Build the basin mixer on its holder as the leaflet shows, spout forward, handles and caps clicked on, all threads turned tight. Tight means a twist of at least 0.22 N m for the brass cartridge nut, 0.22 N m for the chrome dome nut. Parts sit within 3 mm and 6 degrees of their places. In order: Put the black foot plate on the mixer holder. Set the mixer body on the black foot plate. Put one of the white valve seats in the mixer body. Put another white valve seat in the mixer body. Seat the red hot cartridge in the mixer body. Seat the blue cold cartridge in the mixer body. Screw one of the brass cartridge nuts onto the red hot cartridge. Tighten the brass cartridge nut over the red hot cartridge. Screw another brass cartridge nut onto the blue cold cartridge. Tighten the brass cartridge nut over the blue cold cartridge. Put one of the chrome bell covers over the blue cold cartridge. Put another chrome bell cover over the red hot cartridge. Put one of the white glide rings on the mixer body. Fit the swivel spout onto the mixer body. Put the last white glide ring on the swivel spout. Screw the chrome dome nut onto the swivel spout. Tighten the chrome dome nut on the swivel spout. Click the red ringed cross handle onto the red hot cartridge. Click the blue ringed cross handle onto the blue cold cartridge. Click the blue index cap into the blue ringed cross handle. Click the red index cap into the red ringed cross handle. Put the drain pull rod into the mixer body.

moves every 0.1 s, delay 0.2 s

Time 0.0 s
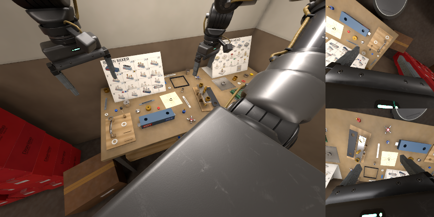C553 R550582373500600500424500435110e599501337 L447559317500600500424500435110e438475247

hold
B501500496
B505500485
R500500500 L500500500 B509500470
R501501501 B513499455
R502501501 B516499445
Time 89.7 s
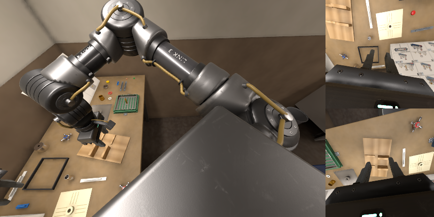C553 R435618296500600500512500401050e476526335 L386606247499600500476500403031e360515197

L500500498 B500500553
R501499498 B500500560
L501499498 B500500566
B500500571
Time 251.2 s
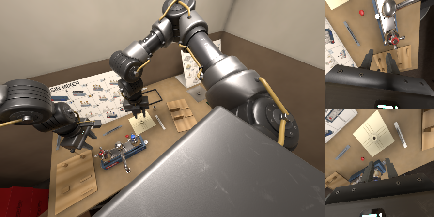C553 R467626329500600500598500520033e510528361 L418623292500600500504500400036e381523253

R459529479500484501500e457520475 L453505490500475500500
R469527484501488501500e467517479 L467509493500482501500
R483525491501493501500 L483515496500491501500
R495519498500497501500 L495514500
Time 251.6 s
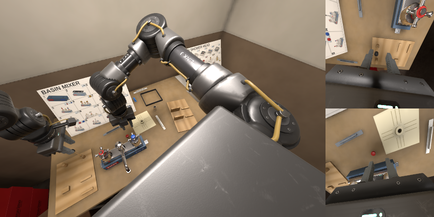C553 R450638319501600499590499544033e491538352 L397625287501600500542500409036e371526239

R500510501 L500508501
R501502501 L501502501500500500500
hold
hold
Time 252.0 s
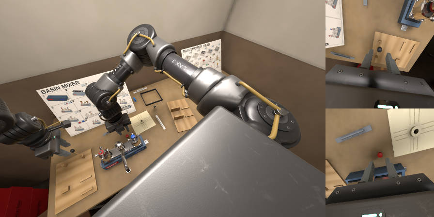C553 R445646317500600500587500550033e486543348 L392629286500600500549500413036e368530238

hold
hold
R501500501
L501500501
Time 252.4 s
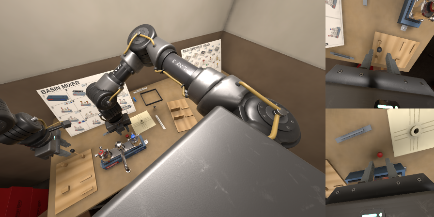C553 R445646317500600500587500550033e486543349 L392629286500600500550500413036e368530238

R501500500
hold
hold
R500508500
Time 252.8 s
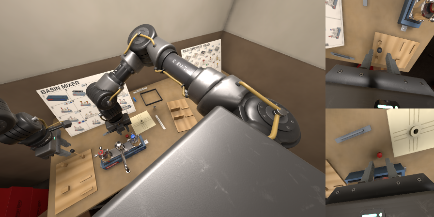C553 R445646317500600500587500550033e486543349 L392629286500600500550500413036e368530238

R500518500
R500529500
R499533501
R500529500
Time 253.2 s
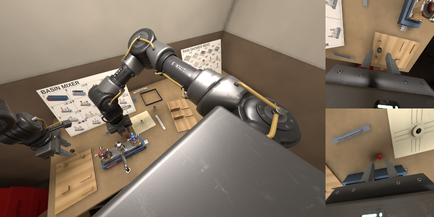C553 R445650317500600500587500550033e485546349 L392629286500600500550500413036e368530238

R500519500
R500509500
hold
hold
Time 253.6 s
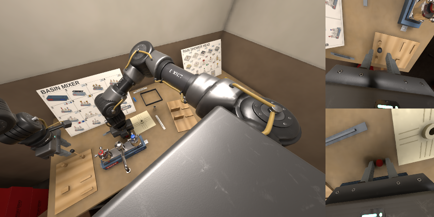C553 R445661317500600500587500550033e484555348 L392629286500600500550500413036e368530238

hold
hold
R500500500500500500479
hold
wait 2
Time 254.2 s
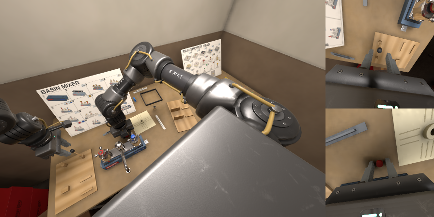C553 R445661317500600500587500550030e484555348 L392629286500600500550500413036e368530238

R500498499500500500491 L500498499
R500489499500500500491 L500492497
R500477499 L499485491
R498461494500499500500e499469499 L497478477e494480479
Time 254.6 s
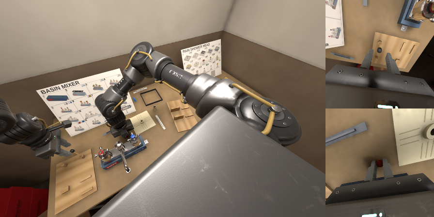C553 R445661317500600500587500550019e484555348 L392629286500600500550500413036e368530238

R495450487500497500500e496460494 L495474464
R491447477500495500500 L494472455
R488451469500493499500 L493473452
R484456463500492499500 L493472453
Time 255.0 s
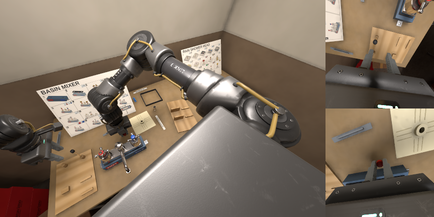C553 R444648315499600500586501551018e484545347 L391622278500600501549500413036e366523229

R482460459500491500500 L493473454
R482462457500490500500 L494474457
R483463458500490500500 L495478461
R485468463500492500500 L497490473
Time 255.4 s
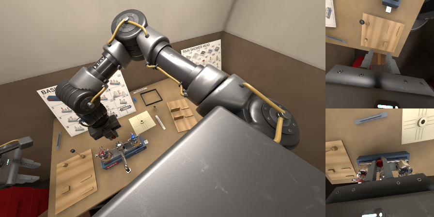C553 R438629301500600500580500560018e478531338 L388611259500600501550501413036e362516209

R488477470500493500500 L498501485
R493494483 L499505495
R497508494e494502492
R499511499
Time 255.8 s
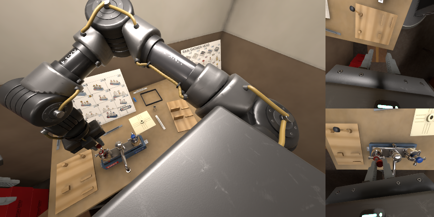C552 R432616286500600501572500569018e471523327 L387606248500600501549501413036e361515197

hold
hold
hold
hold
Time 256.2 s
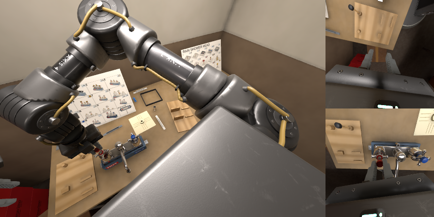C553 R431618283500600500571500570018e470524324 L387607247500600500549500413036e361515196

R500507501
R500513501
R500516500
R500514500
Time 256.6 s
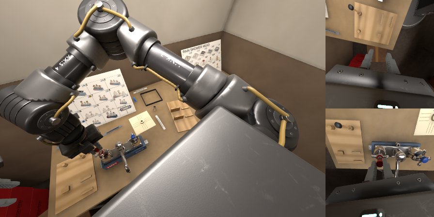C553 R431619284500600500571500570018e470524324 L387607247500600500550500413036e361515196

R500511500
R500507500
R500505500
R500504500
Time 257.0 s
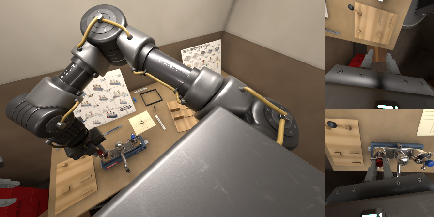C553 R431625284500600500571500570018e468529324 L387607247500600500550500413036e361515196

hold
hold
hold
R501503500
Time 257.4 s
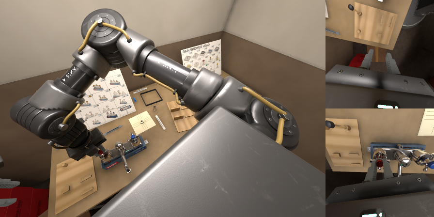C553 R431627284500600500571500570018e468530324 L387607247500600500550500413036e361515196

R501506500
R501509500
R501512500
hold
R500512500
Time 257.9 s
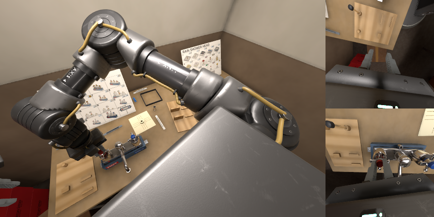C553 R431627284499600500571500570018e467530325 L387607247500600500550500413036e360515197

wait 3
R500508500
R500505500
R500502500
R500499500
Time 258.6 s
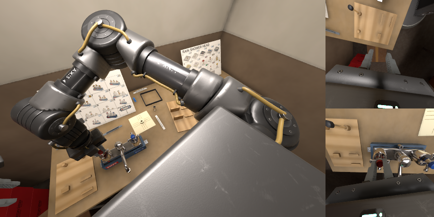C553 R430627284500600501571500570018e467530325 L387607247500600500550500413036e360515197

hold
R500498500
hold
hold
R500498500500500500511
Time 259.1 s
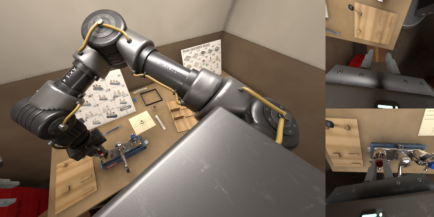C553 R431627284500600500571500570018e468530324 L387606247500600500550500413036e361515196

hold
hold
R501499500
R501495500 L500498502
R501486501 L501495505
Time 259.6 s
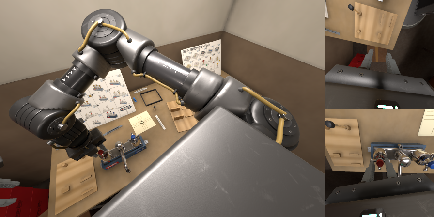C553 R431626284500600500571500570029e468530324 L387606247500600500550500413036e361515196

R507481506 L502498515
R519482516 L505509528e504499532
R530484527 L507519541
R539488536 L507524548
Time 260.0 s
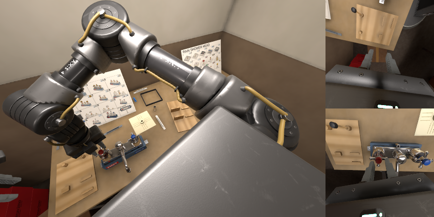C553 R433621285500600500571500570029e470527326 L387606252500600500550500413036e361514199

R543490539e540486538 L507526550
R544490538 L507526549
R544489537 L507526546
R544489538 L507526543
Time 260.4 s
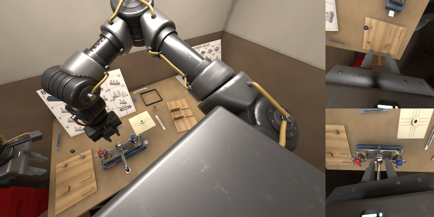C553 R448616299499600500571500570029e482521338 L390616270501600500550499413036e363518218

R545490539 L505526534
R545490539e556491526 L503524520
R544489538e558491523 L500518507
R543489537e560494520
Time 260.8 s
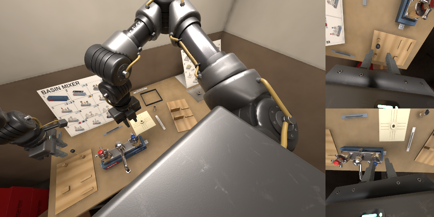C553 R466612315499600500571500570029e502518353 L392626285501600500550499413036e368527236

R544489537e563497517
R545490538e565499513
R544490538e564501508
R542491537e560497501
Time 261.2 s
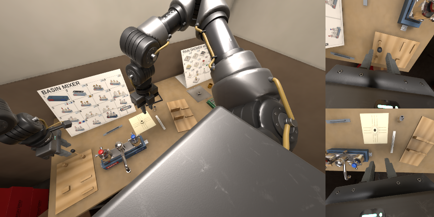C553 R484608331500600500571500570029e527515362 L392630286500600500550500413036e369530238

R533495530e547496498
R521502518e527499499 L500500499
R510507509
hold
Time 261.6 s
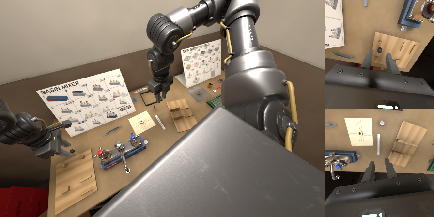C553 R498605344500600500571500570029e551514363 L392629286500600500550500413036e368530238

hold
hold
hold
hold
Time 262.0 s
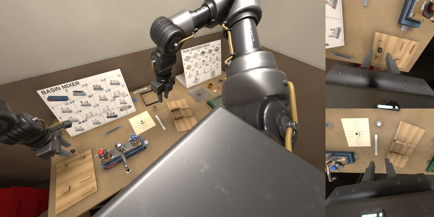C553 R500607345500600500571500570029e555516363 L392630286500600500550500413036e368530238

hold
hold
hold
R500500499
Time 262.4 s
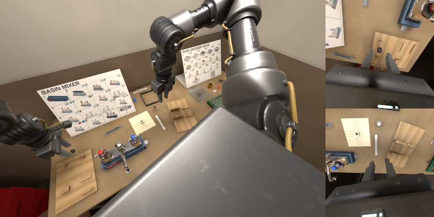C553 R500607345500600500571500570029e554516364 L392630286500600500550500413036e368530238

hold
hold
hold
L500508500
L501515499
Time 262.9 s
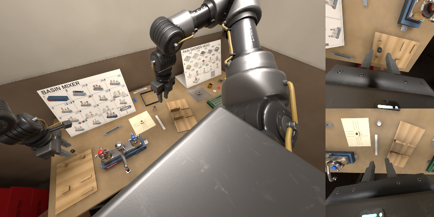C553 R500607345500600500571500570029e554516364 L392630286500600500550500413036e368530238

L501517499
L500514500
L500509500500500501500
hold
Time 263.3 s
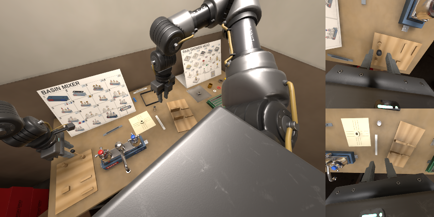C553 R500607345500600500571500570029e554516364 L392635286500600500550500413036e368534239

hold
hold
hold
L500500500500500500472
hold
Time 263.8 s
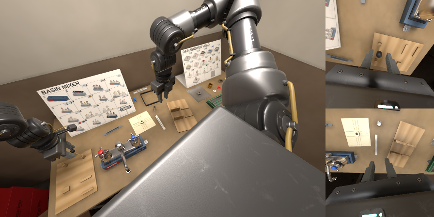C553 R500607345500600500571500570029e554516364 L392637286500600500550500413036e368535240

hold
L500499500
hold
hold
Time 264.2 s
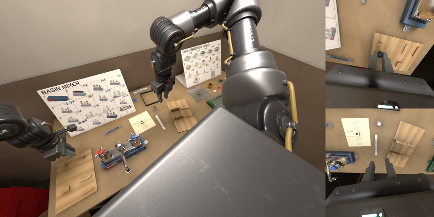C553 R500607345500600500571500570029e554516364 L392637286499600500550500413014e368535240

L500495500500500500493
L500487500
L503477501500501500500
L508470502500502500500e505477498
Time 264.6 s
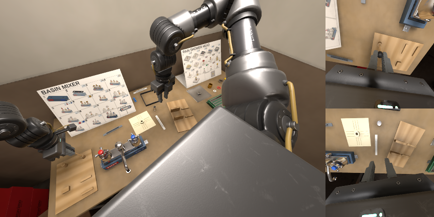C553 R500607345500600500571500570029e554516364 L392635286500600500550500413013e368535240

L520471505500506499500e510475504
L535476508500510499500
L546480512500513499500
L551482513500515499500
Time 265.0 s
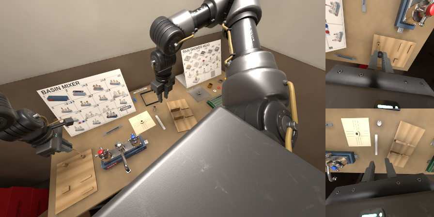C553 R500606345500600500571500570029e554515364 L397624288500600500545500410013e370526240

L552482513500515499500
L552482513500515499500
L552481513500515499500
L552482513500515499500
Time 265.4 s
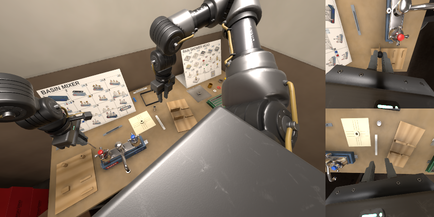C553 R500606345500600500571500570029e554515363 L418617293501600500526500403013e380520249

L548484512500514499500
L540488510500512499500
L528497507500508499500
L514509504501504499500e510504509
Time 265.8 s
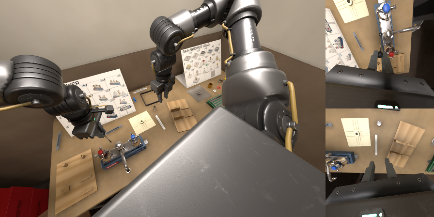C553 R500607345500600500571500570029e554515363 L437610298502600500506500400013e393515259

L504513501
hold
hold
hold
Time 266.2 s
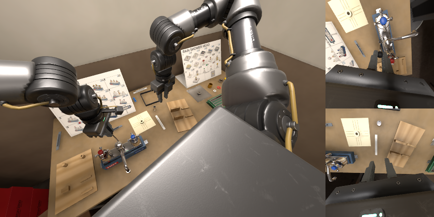C553 R500606345500600500571500570029e554515363 L443613300503600500500500400013e398516264

hold
L501508499499500501500
L501515499
L500516500
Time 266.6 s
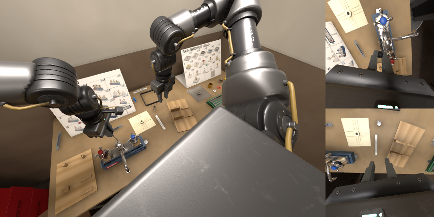C553 R500606345500600500571500570029e554515364 L443613300503600501500501400013e398516264

L500512500
L500509499
L500506499
L500504500
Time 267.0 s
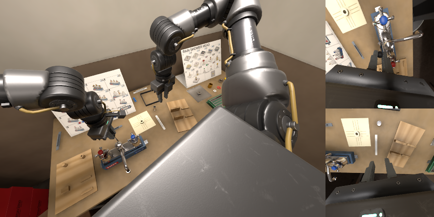C553 R500606345500600500571500570029e554515363 L443619299502600499500499400013e399520266

L500504500
hold
hold
hold
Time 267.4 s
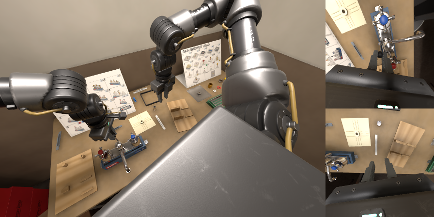C553 R500606345500600500571500570029e554515363 L443621299502600500500500400013e399522267

hold
hold
hold
L499500499
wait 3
L500504499501500500500
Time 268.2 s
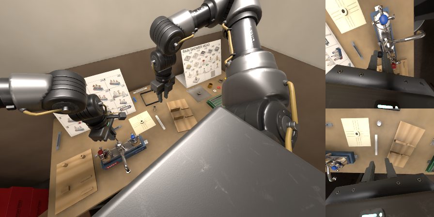C553 R500606345500600500571500570029e554515363 L443621299502600500500500400013e398522266

L499508498
L499511497502500499500
L498510497502500498500
L499506498
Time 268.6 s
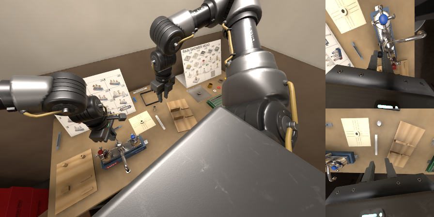C553 R500606345500600500571500570029e554515363 L443622299502600501500501400013e398523266

hold
L500501499
hold
hold
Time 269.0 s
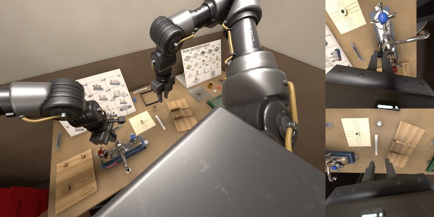C553 R500606345500600500571500570029e554515364 L443625299505600504500504400013e395526266

L499501499500500500511
hold
hold
hold
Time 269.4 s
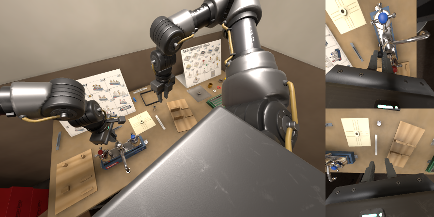C553 R500606345500600500571500570029e554515364 L443625299504600504500504400013e395526266

hold
hold
L500494500
L500485500
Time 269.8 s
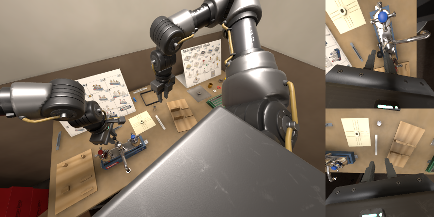C553 R500606345500600500571500570029e554515363 L443625298504600503500503400024e395526266

L499472497
L496459492
L491453484500500500526
L485455474
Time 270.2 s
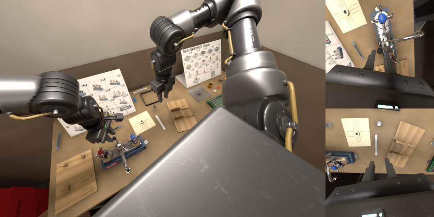C553 R500606345500600500571500570029e554515363 L442617298504600503500503400024e395522264

L481460468e482467463
L480465467
L484476473
R500500500 L490492483
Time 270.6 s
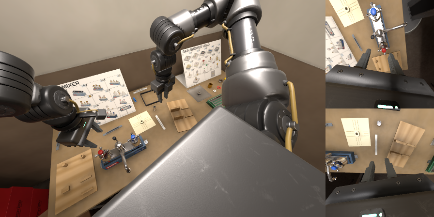C553 R500607345500600500571500570029e554516364 L436600287504600504500504400050e389508252

L495502492
hold
hold
hold
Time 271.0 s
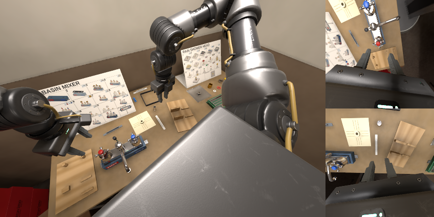C553 R500607345500600500571500570029e554516364 L432597281504600504500504400050e384504243

hold
hold
hold
hold
